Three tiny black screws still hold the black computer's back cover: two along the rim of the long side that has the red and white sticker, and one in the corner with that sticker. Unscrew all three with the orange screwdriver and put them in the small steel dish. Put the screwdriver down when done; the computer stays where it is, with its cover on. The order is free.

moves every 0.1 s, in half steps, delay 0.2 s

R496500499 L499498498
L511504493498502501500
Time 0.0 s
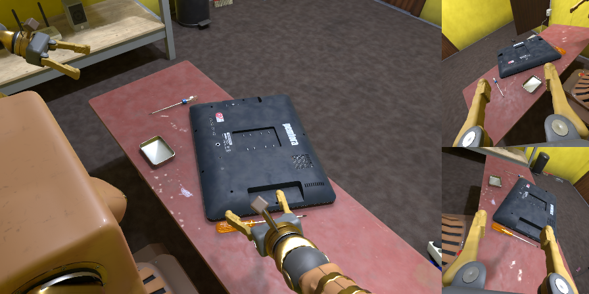C548 R516658347471547584593491537100e536577247 L408633445593538502502499400100e318632380

R496500499 L529512481497504503500
L558524465493510504500
R496498499 L587534449490514505460e515478561
L606542438488516507460e524472580
L616546435487518509460e530466595
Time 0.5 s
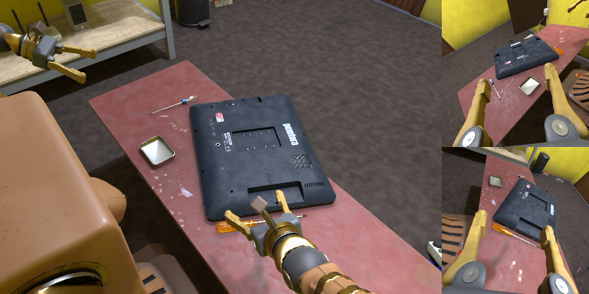C548 R516658347471547584593491537100e536577247 L414636442592539498499497400097e317631382

L619546431486518511475e537458607
L619546431486518511500
L619546430486518511500
L619546430487518509500
L618548429487518509500
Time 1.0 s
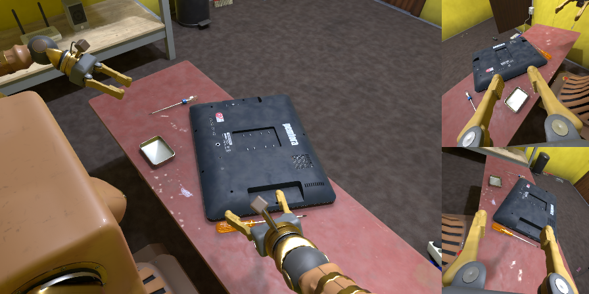C548 R516657347472547584593491537100e535576247 L439645429588544482487487402046e322625396

L616546428487516509500
L610548425489512509500
L605550421493506510500
L597556414497500511500
L589560412502492513500e725368587
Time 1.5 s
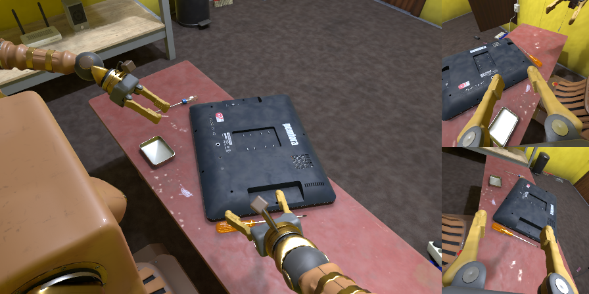C548 R516657347472547584593491537100e535576247 L463655414582547468476476406046e340612421

L582562410509484513500e769358558
L571568411514476515500e799370521
L565574409518470516500e802424483
L562578404520470517500e793474449
L564578400521470515500e772514421
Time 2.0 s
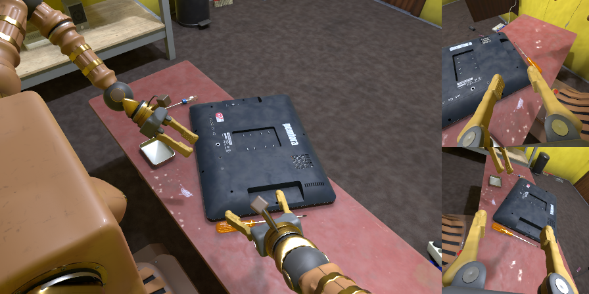C548 R516657347472547584593491537100e535577247 L482669396580555475486477404046e384587437

L565578396521470515500e746540399
L565576394519470514500e716556379
L567576395518470516500
L562570398517472513500
L552560409515476513500
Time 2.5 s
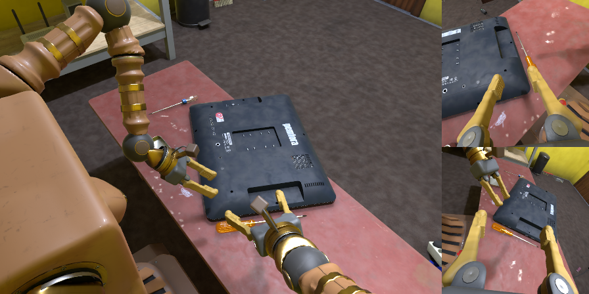C548 R516657347472547584593491537100e535577247 L495685377576565499508489401046e437586422

L541546427512480510500
L531532447508486507500
L519522466505492504500
hold
L502504492
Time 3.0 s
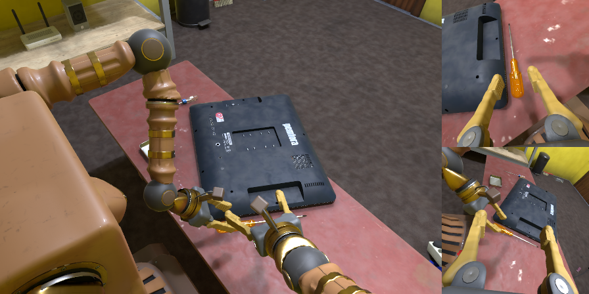C548 R516657347471547584593491537100e535577247 L505696361569570516524499403046e460598399

hold
hold
hold
hold
hold
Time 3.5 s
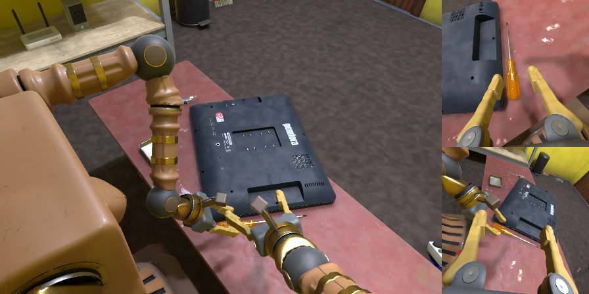C548 R516657347471547584592491537100e535577247 L506697360569571517524500403046e461599397

L497498497
Le500500500
hold
R496500499 L498498499
hold
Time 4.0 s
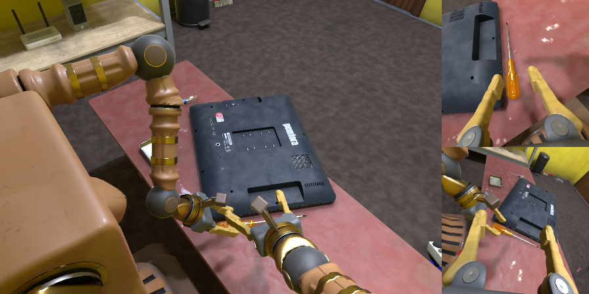C548 R516657347471547584593491537100e535577247 L506697360569571517524500403046e461599396

hold
L505506504500498500500
L512516510
L518534516
L520546517500498500500
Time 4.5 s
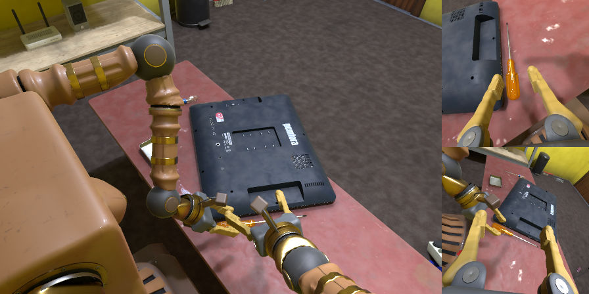C548 R516658347471547584592491537100e535577247 L506697360569571517525500403046e462599396

L515544513
L507534506
L501520498
L500512492
L502504486
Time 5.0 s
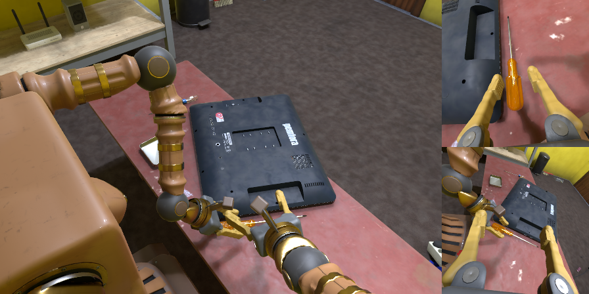C548 R516658347471547584593491537100e535577247 L510705363568571518526500403046e462606396

L502500480e507508485
L501500475e510502480
L501498475e507508485
Le505504489
L498496491
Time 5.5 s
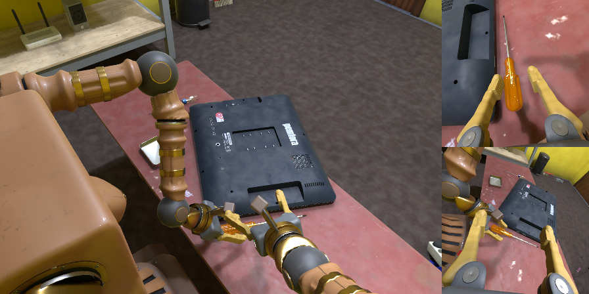C548 R516657347471547584592491537100e536576247 L510706359568571518526500403046e463607394

L484494506
L471494514
L471494514
hold
hold
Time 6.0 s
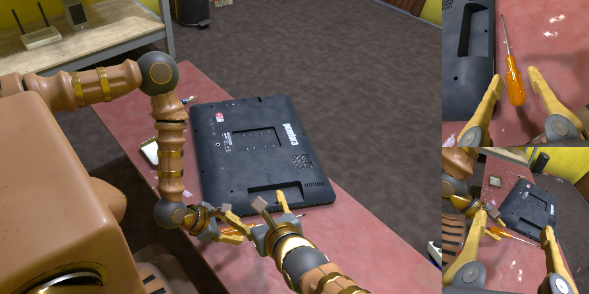C548 R516658347471547584592491537100e536577247 L508706359568571518526500403046e463607393

hold
hold
L498506499500498500500
L499516498500496500500
L499522498
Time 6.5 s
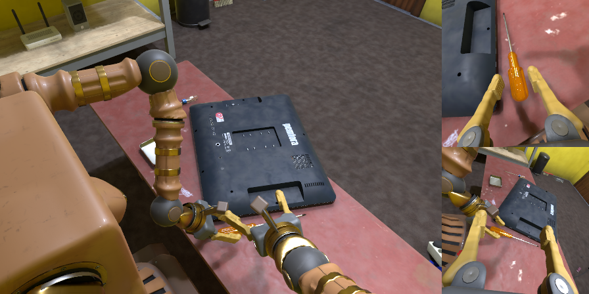C548 R516658347471547584592491537100e536577247 L506706360568571518526500403046e463607395

L499524498
L500518500
L498514499
hold
hold
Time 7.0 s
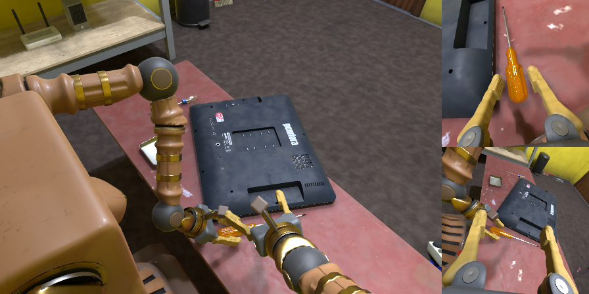C548 R516658347471547584593491537100e536577247 L507710360568571520528500404046e463611394

hold
L498498499500500500460
L498498499500500500460
L498498499500500500460
L498498499500500500490
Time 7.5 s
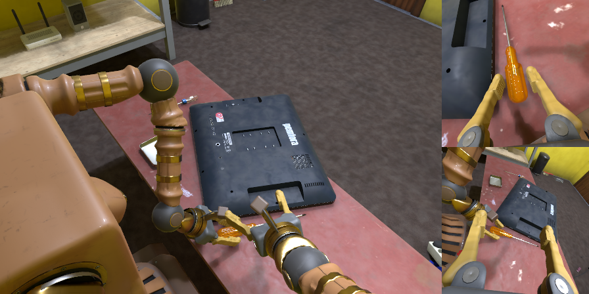C548 R516658347471547584593491537100e536577247 L506711360568571519528500404035e463611394

L498498499500500500490
L498498499500500500490
hold
hold
hold
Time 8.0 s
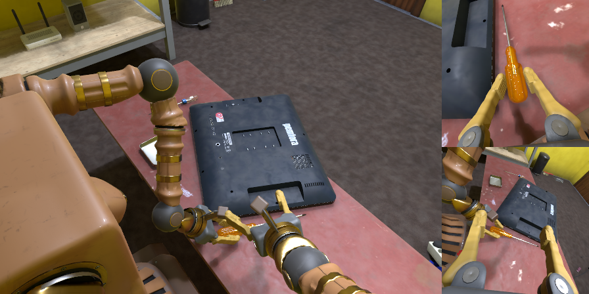C548 R516658347471547584593491537100e536577247 L506710360568571519527500404031e463611394

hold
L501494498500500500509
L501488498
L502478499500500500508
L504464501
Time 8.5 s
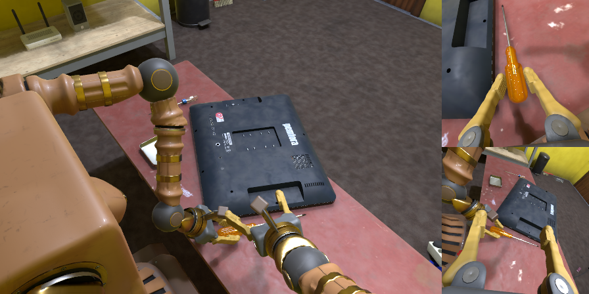C548 R516658347471547584593491537100e536577247 L507710360568571519528500404032e463611394

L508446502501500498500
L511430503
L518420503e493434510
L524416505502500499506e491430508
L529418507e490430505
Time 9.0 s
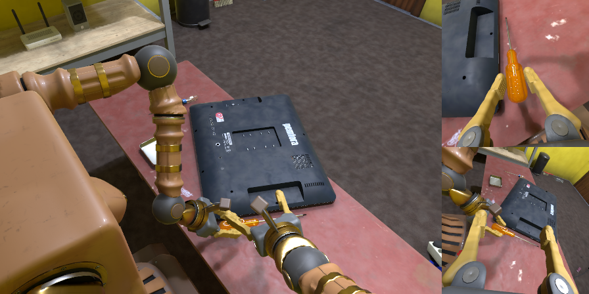C548 R516658347471547584593491537100e536577247 L508701360568570519527500404033e462605395

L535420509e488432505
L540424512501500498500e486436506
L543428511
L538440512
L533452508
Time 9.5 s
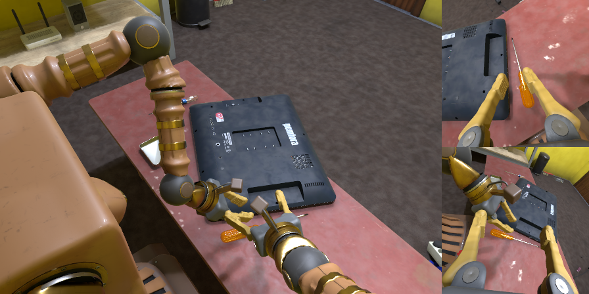C548 R516658347471547584592491537100e535577247 L515685362569570520527500404029e460589396

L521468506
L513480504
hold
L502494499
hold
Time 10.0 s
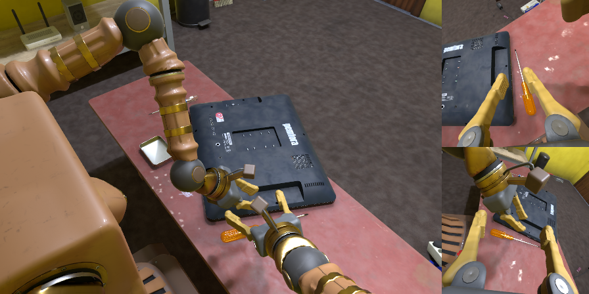C548 R516658347471547584593491537100e535577247 L521677364569570520527500404029e458581396

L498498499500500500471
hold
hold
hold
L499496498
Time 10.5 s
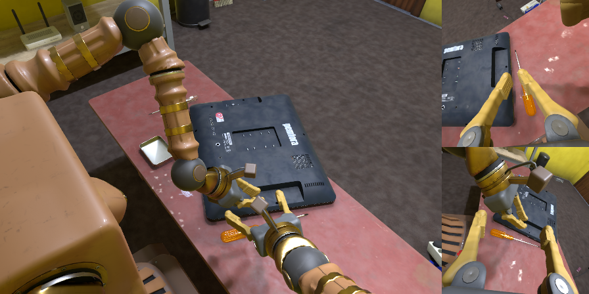C548 R516658347471547584593491537100e535577247 L521677364569570520527500404002e458581396

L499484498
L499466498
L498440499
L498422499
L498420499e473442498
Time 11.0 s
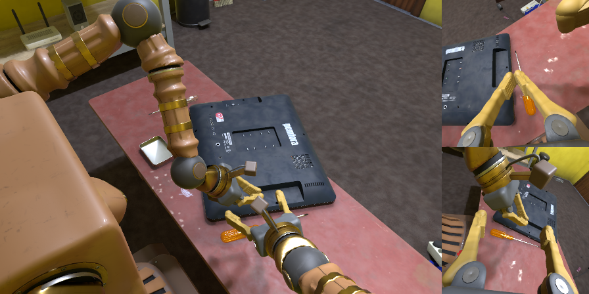C548 R516658347471547584593491537100e535577247 L521674364569570520527500404000e457579396

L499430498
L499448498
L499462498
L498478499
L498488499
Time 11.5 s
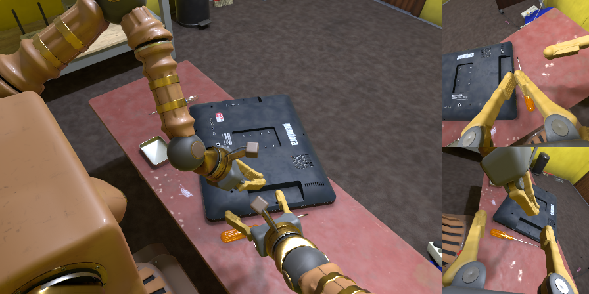C548 R516658347471547584592491537100e535577247 L521660364569570520527500404000e452567395

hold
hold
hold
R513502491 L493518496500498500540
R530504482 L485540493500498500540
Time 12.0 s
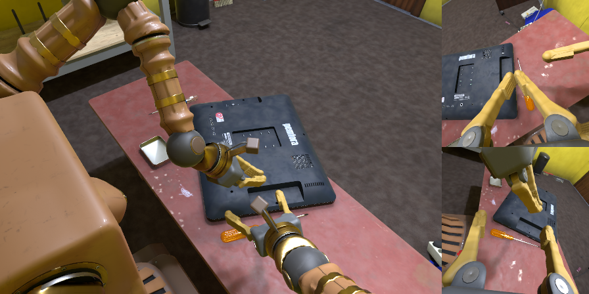C548 R516658347471547584593491537100e535577247 L521658364569570520527500404000e451565395

R559506472 L476572489500498500540
R576510462 L469594486500498500528
R577508461 L463610483e544600499
R567508464 L462616482500498500500
R550506473 L462616482500496500500
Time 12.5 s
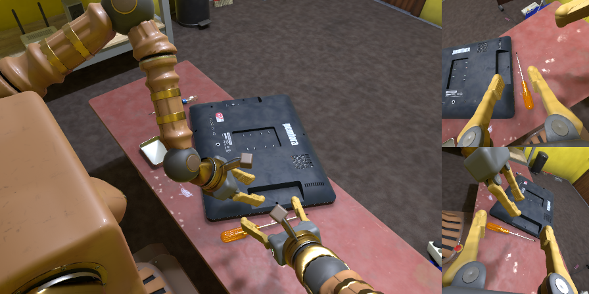C548 R526659342472547584593491537100e534573248 L518669363568570521529500404046e455573395

R535504481 L462614482499496502500
R520502489 L465602483
R508500494 L471584485e515584492
L478562489e511558491
L483542493e504542493
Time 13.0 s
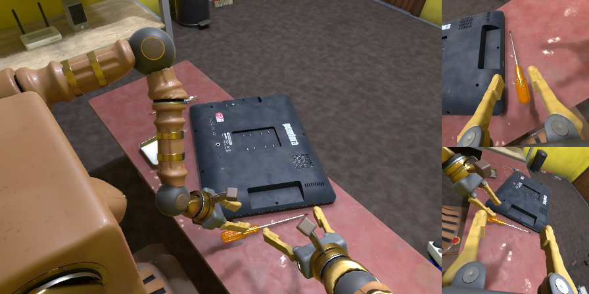C548 R535660338471547584593491537100e534571250 L511693359567571522531500405046e462594393

L490522497
R499500498
hold
hold
hold
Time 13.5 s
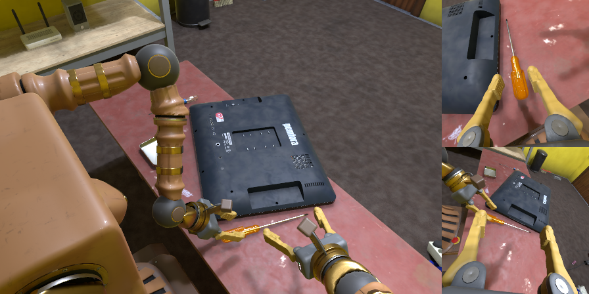C548 R535660338472547584593491537100e533571250 L508700358567571522531500405046e464602392

hold
hold
R497498497
hold
hold
